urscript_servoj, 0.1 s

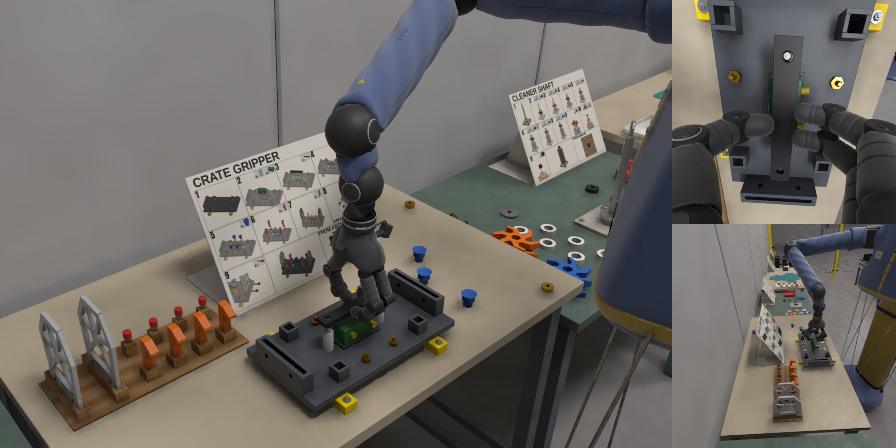R joints 87 16 -114 110 -68 -13 18, 597 29 99, 2 -1 -100, -96 27 -2, 19, tips 0 -22 158, 15 19 160, -15 20 160. Torso joints 919. Base. Camera 35 977 919, 47 -73 -50, -84 -55 1
servoj([1.5130, 0.2790, -1.9961, 1.9229, -1.1833, -0.2266, 0.3219])
rq_move(223)
set_thumb([0.000, -0.022, 0.158])
set_index([0.015, 0.019, 0.160])
set_middle([-0.015, 0.020, 0.160])
set_torso([0.919])
set_base([0.000, 0.000, 0.0000])

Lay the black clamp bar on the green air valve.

servoj([1.5111, 0.2768, -1.9981, 1.9211, -1.1845, -0.2294, 0.3226])
rq_move(248)
set_thumb([0.000, -0.016, 0.155])
set_index([0.015, 0.014, 0.158])
set_middle([-0.015, 0.014, 0.158])
set_base([0.000, 0.000, -0.0001])
